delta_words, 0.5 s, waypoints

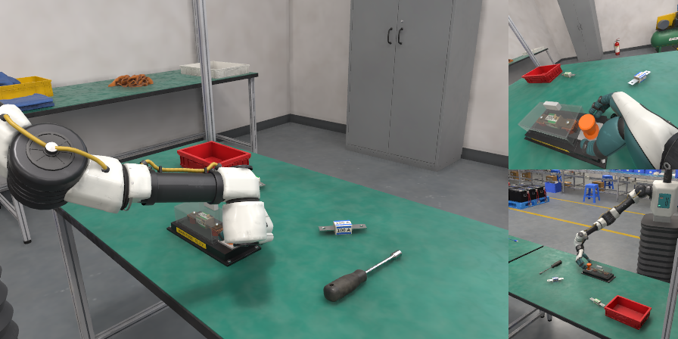R -61 458 843, -52 64 56, 74 1 68, 50, tips 15 14 124, 24 79 125, 6 80 125, -10 40 66, -22 39 60. Base. Camera 513, -1 35 94, 100 4 0

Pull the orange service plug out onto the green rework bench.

R left 2 down 7 away 2 tipaway 0 close 7t500505500i500495500m500495500r500500500l501499500 B500500500
